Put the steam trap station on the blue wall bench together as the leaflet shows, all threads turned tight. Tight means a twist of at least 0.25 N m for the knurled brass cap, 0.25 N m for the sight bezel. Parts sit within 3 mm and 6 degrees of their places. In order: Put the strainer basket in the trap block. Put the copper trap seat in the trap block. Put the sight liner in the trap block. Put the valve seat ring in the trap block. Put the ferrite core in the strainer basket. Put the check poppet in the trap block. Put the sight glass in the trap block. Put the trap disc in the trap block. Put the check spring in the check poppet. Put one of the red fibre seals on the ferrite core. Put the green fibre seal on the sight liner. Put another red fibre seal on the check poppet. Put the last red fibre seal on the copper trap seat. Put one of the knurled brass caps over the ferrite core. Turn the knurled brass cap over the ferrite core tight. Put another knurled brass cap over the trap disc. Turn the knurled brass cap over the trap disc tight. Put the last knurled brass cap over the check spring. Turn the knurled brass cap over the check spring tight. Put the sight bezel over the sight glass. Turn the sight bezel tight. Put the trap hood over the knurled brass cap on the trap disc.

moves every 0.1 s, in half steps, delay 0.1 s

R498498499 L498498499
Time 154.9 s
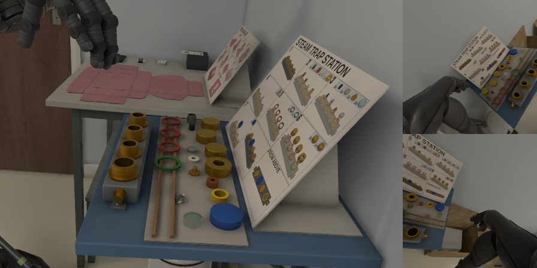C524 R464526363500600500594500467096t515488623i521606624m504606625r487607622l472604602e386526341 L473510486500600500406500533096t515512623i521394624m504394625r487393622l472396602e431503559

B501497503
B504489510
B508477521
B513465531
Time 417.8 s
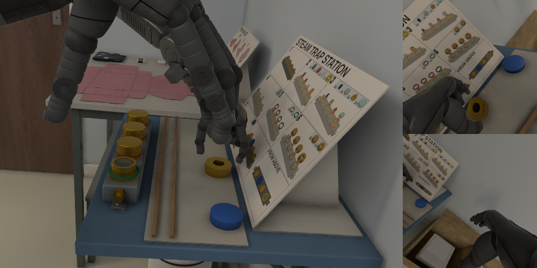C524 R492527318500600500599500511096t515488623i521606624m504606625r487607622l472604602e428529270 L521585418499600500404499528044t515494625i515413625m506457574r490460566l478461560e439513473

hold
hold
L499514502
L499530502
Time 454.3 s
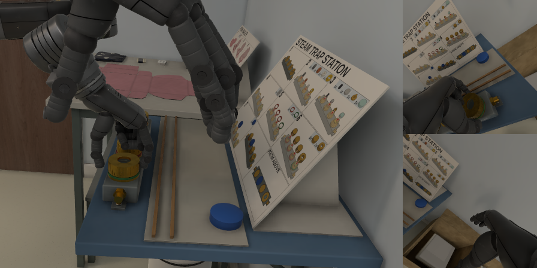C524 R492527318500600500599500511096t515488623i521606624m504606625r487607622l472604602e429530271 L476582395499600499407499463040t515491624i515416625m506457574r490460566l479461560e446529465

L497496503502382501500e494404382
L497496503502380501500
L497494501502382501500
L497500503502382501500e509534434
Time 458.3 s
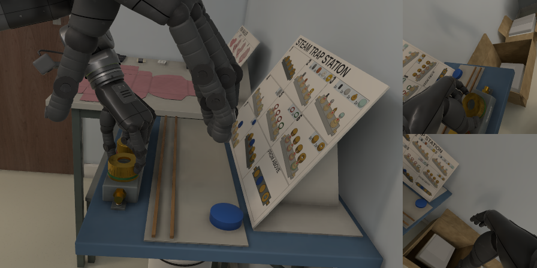C524 R492527318500600500599500511096t515488623i521606624m504606625r487607622l472604602e429530271 L476582396501600501424500565029t513483624i514422625m506455563r490457556l478458551e436523487

L495498496499556502500
L493498496499554504500
L493498496499554504500
L492498498499542504500
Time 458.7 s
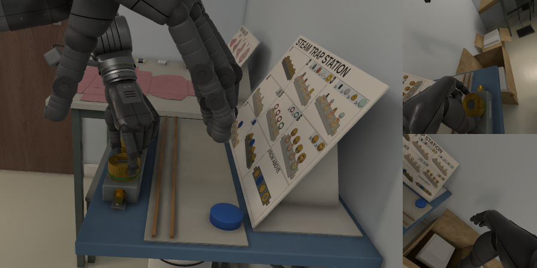C524 R492527318500600500599500511096t515488623i521606624m504606625r487607622l472604602e429530270 L476582396501600501453500588029t516483624i514422625m506455563r490457556l478458551e435527489

L492498498499530502500t499476494
L490498497499522502500
L496498501500496500500t496476494
L497498501
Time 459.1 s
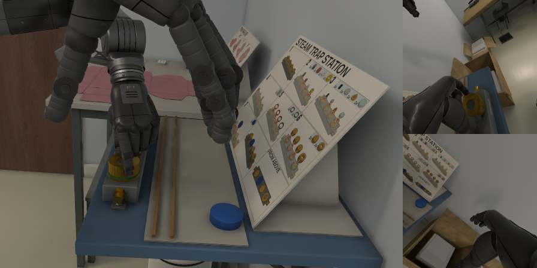C524 R492527318500600500599500511096t515488623i521606624m504606625r487607622l472604602e429530270 L476582396502600500464500593029t518483624i514422625m506455563r490457556l478458551e436529489

hold
hold
hold
L497498501499498502500t497481496i503520496
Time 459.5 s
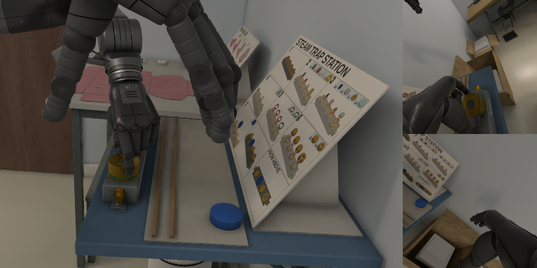C524 R491527318500600500599500511096t515488623i521606624m504606625r487607622l472604602e429530271 L476582396501600500460500592029t516483624i514422625m506455563r490457556l478458551e436529489

L497496501500494500500t499494499i501507499
Lt500501500i500499500
L497494501t500501500i500499500
L499476502499504502500t500501500i500498500
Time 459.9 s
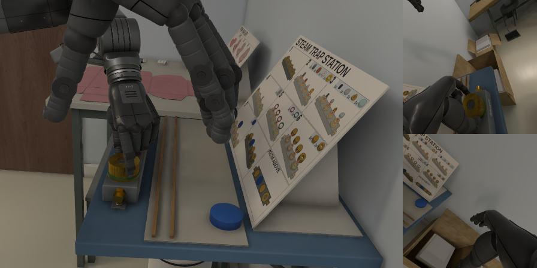C524 R491527318500600500599500511096t515488623i521606624m504606625r487607622l472604602e429530271 L476582396501600500457500590033t516486624i514420625m506455563r490457556l478458551e436528489

L507460498499504504500t500502500i500498500
L533462488499492504500t500506500i500495500m500500502r500501501l500501501
L564478477499474502500t499509500i500492500m500501506r501503503e524482453
L584492468500464500500i500494500m500500506r500502506l501502505e529478438
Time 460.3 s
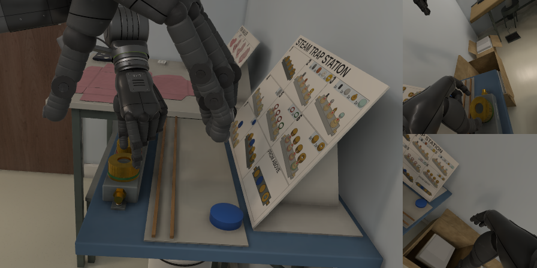C524 R491527318500600500599500511096t515488623i521606624m504606625r487607622l472604602e429530271 L483576393499600500452500588041t516491624i514415625m506456566r490459557l478459552e438526485

L586498467501462498500m500500506r500501504l501501504
L586504467501462498500t500501500i501500500m500500505r500500503
L586510469501460498500m500501504r500500502l500500502
L586512469501460498500t500499500r500500502
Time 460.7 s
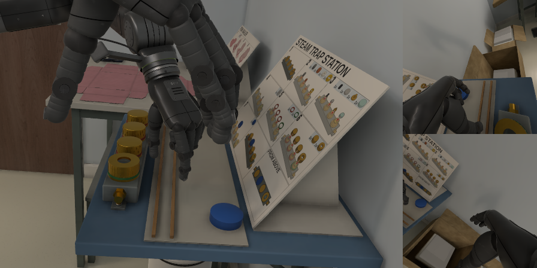C524 R491527317500600500599500511096t515488623i521606624m504606625r487607622l472604602e429530271 L500577386499600500431499572046t515495624i515412625m506456573r490460562l478460556e443524471

L586516469501460498500m500500501r500500502l500500502
L584522468501464498500r500500502e521512410
L577526470499470497500m500500501r500500502l500500502e518520413
L558528477499480497500r500500502
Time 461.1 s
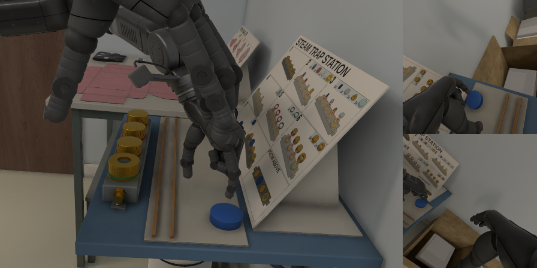C524 R492527318500600500599500511096t515488623i521606624m504606625r487607622l472604602e429530271 L517581379498600500416499554045t515494624i515412625m506457574r490460565l478460558e448526454

L535526488501490498500l501500501
L515516499501496498500
hold
hold
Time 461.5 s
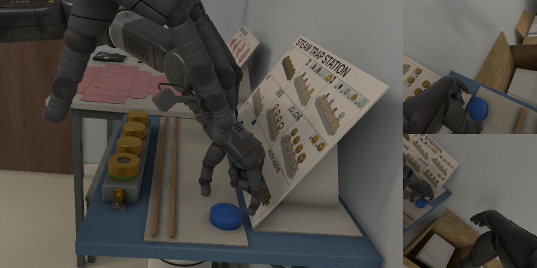C524 R491527318500600500599500511096t515488623i521606624m504606625r487607622l472604602e429530271 L522585377499600500413499550045t515494624i515412625m506457574r490460566l479460559e449530448

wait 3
L497498501
hold
L499498502
hold
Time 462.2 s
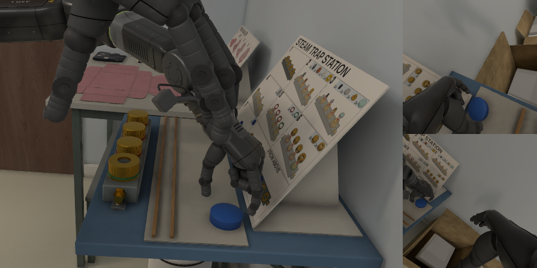C524 R491527318500600500599500511096t515488623i521606624m504606625r487607622l472604602e429530271 L522585377499600500413499550045t515494624i515412625m506457574r490460566l479460559e449530448

hold
hold
L478488522500496500500t500498500i500503500
L457480547500492500500t500491500i500509500m500500498r500500499l500500499
L441472571500486500500t500497500i500503500m500499500r500499500l500501500e477450589
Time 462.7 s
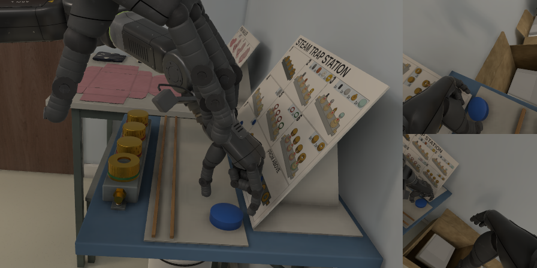C524 R492527317500600500599500511096t515488623i521606624m504606625r487607622l472604602e429530271 L520584380499600500412499548042t515493624i515414625m506457574r490460566l479460559e448527454

L431470583500482500500i500499500e470444591
L426470587500478500500m500500501r500500501l500500501
L424472587500476500500
L424474585499476502500t500501500
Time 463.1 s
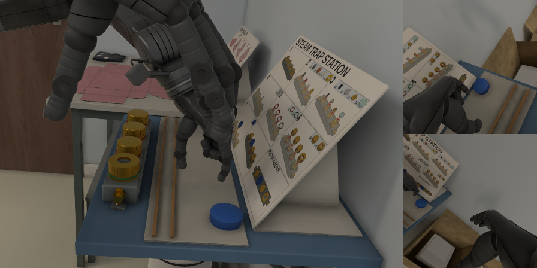C524 R491527318500600500599500511096t515488623i521606624m504606625r487607622l472604602e429530271 L507579396500600500407500537040t515491624i515416625m506456574r490460566l479461560e441517473

L426474587501476503500e449466580
L425476589501476503500e445466573
L425478589501476503500e441472573
L422482591502476501500e436480574
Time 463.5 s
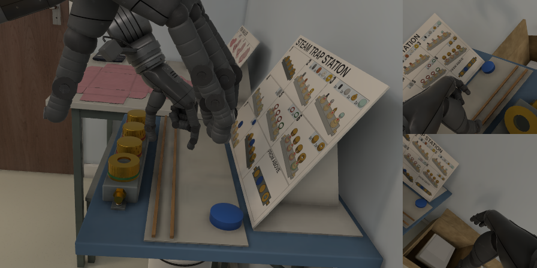C524 R491527318500600500599500511096t515488623i521606624m504606625r487607622l472604602e429530271 L493574413500600500402500521040t515491624i515416625m506456574r490460566l479461560e429510489

L425490589502478501500e434490573
L430502580499482502500
L442516568499486502500
L463530543
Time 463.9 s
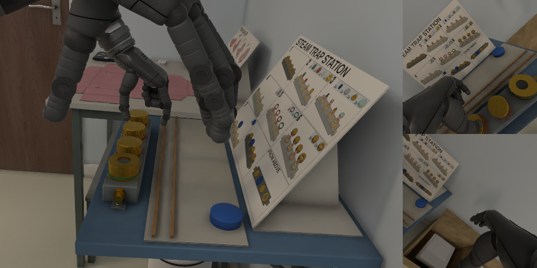C524 R491527318500600500599500511096t515488623i521606624m504606625r487607622l472604602e429530271 L479573429500600499400500507040t515491624i515416625m506456574r490460566l479461560e417511503

L482540522
L494538506
L497528501
L498512499
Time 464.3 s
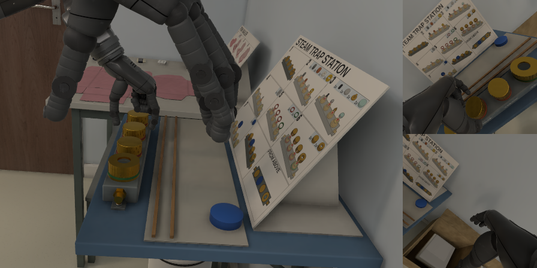C524 R492527318500600500599500511096t515488623i521606624m504606625r487607622l472604602e429530271 L475581433500600500400500505040t515491624i515416625m506456574r490460566l479461560e417515505

hold
hold
hold
hold
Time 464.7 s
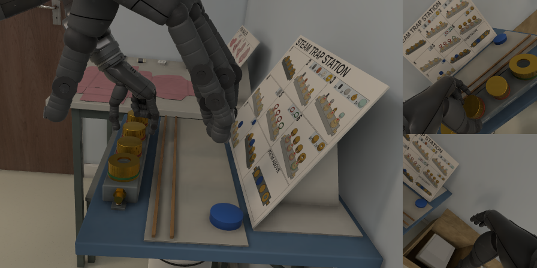C524 R491527318500600500599500511096t515488623i521606624m504606625r487607622l472604602e429530271 L475582433500600500400500505040t515491624i515416625m506456574r490460566l479461560e417515505

L499498502500502500500t500495500i500505500
hold
L497498501500502500500t500495500i500505500
Lt500496500i500505500
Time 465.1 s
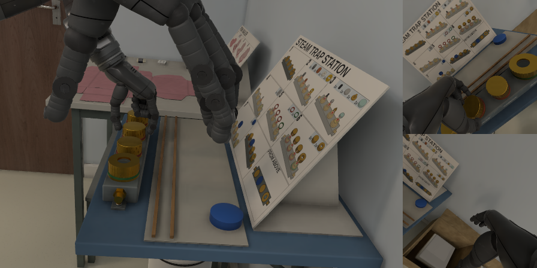C524 R492527318500600500599500511096t515488623i521606624m504606625r487607622l472604602e429530271 L475582433499600500400499506033t515487624i515420625m506456574r490460566l479461560e417515505

Lt500497500i500505500
Lt500497500i500505500
Lt500496500i500505500
L497498501500502500500t500497500i500503500
L497498501500508500500t501488499i501512498m500500498r500500498l500500498
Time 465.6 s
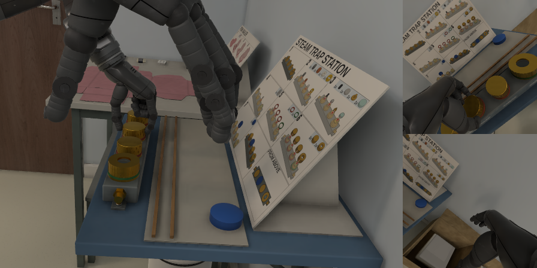C524 R492527318500600500599500511096t515488623i521606624m504606625r487607622l472604602e429530271 L475582433499600500400499506028t515484624i515425626m506456574r490460566l479461560e417515505

L497498501500512500500t501479496i502521495m500500497r500500497l501500497
L497498501500516500500t501476494i503524493m500500497r500500497e489496509
L499496502500518500500t501475494i504526493m500500497r500500497l501499497
L499496502500518500500t500475494m500500497r500500497
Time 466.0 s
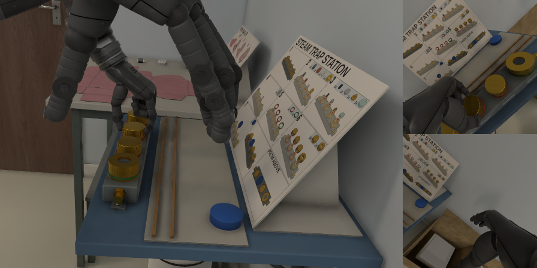C524 R491527318500600500599500511096t515488623i521606624m504606625r487607622l472604602e429530271 L475582433499600500401499515025t517482624i514426625m506456571r490460563l479461557e416515507

L498496499500518500500t498475494m500500497r500500497l500500498
L498496499498518499500m500500497r500500497l500500498
L498496499498518499500
L498498499500500500500t495475494m500500497r500499497l500499498
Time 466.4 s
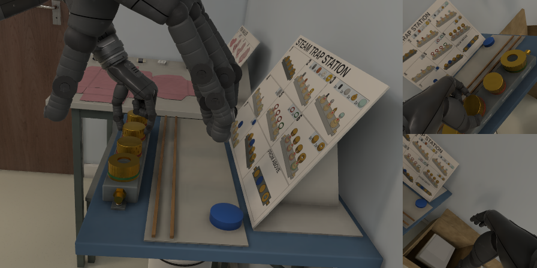C524 R492527318500600500599500511096t515488623i521606624m504606625r487607622l472604602e429530271 L476582434499600500403499526025t520482624i515427625m506456567r490460560l479460554e414516508

Lt493475494m500500497l500499498
hold
Lt493475494m500499498r499499499l500499499
hold
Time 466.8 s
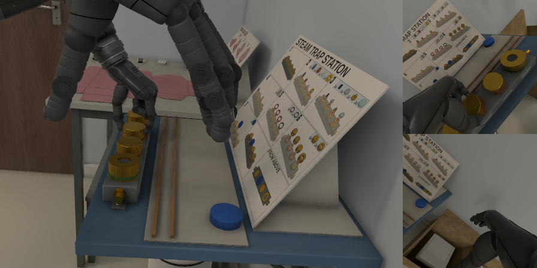C524 R491527318500600500599500511096t515488623i521606624m504606625r487607622l472604602e429530271 L476582434499600500403499524026t519482625i515427625m507456563r490459557l478458551e415516508

Lt496478495i503523494r500499499
L498498499500504500500t497490498i502511498
L497498501500508500500t500501500i501500500m500501501r500501500
L497498501500508500500t500501500i501499500
Lt499501500i500498500
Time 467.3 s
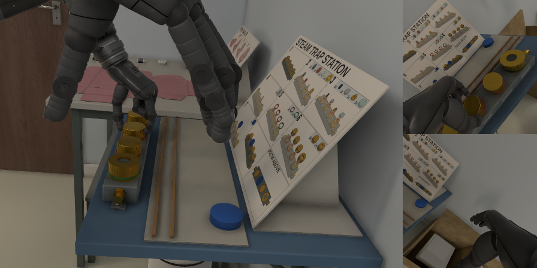C524 R492527318500600500599500511096t515488623i521606624m504606625r487607622l472604602e429530271 L476582434499600500404499527028t520484625i514426625m507456564r490459557l478458551e414516508

L497482501500500500500t499501500i500498500
L498462499498496499500t499503500i500497500
L514448482499500497500t498509500i501491500m500500504r500501502l500501501
L535450457501506498500t497510500i501489500m500500506r500501506l501503503
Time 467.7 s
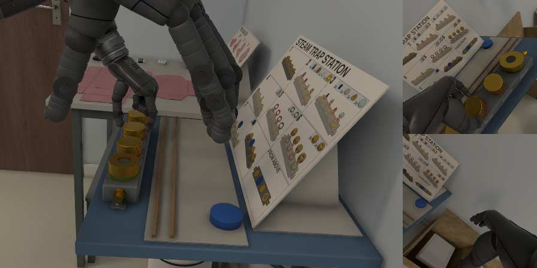C524 R491527318500600500599500511096t515488623i521606624m504606625r487607622l472604602e429530271 L476577433500600500403500526033t519487625i514422625m507456564r490459557l478458551e414514507

L555464434500510500500t497506500m500500506r500500505l501502506e556472438
L563484424500510500500m500500506r500500504e563480430
L566498420500510500500t499500500r500500502l500500503e566494425
L563506422500512500500t499500500r500500502l500500502e564506424
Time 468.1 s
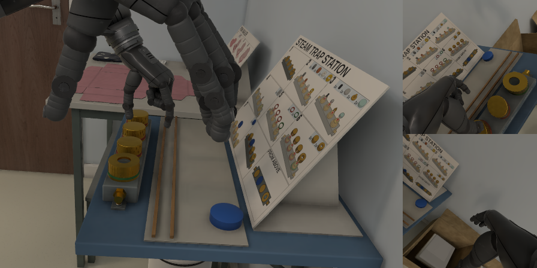C524 R492527318500600500599500511096t515488623i521606624m504606625r487607622l472604602e429530271 L487572420500600500405500532045t516495625i515412625m507457572r490460563l479461557e426510494

L563508422499512497500m500500501r500500502l500500502e560514425
L563512424499510497500r500500502e554516425
L563518424499510497500e554524419
L565518422499510497500e550530415
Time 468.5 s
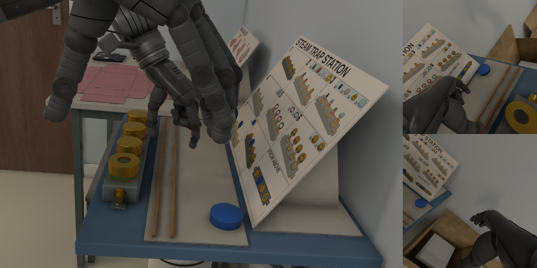C524 R491527318500600500599500511096t515488623i521606624m504606625r487607622l472604602e429530271 L500574404499600500408499539045t515495625i515412625m507457574r490460565l478461559e437513478

L564522424501512498500e547538414
L564522426500512500500e539540412
L561524429499510497500
L556526432499508497500
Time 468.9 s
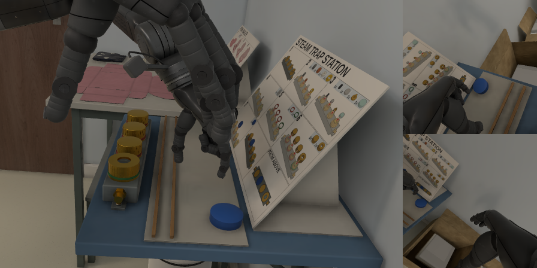C524 R492527318500600500599500511096t515488623i521606624m504606625r487607622l472604602e429530271 L513579388499600500412499547045t515495625i515412625m507457574r490460566l479461559e445521461

L545526445
L531522462
L518514483499500497500
hold
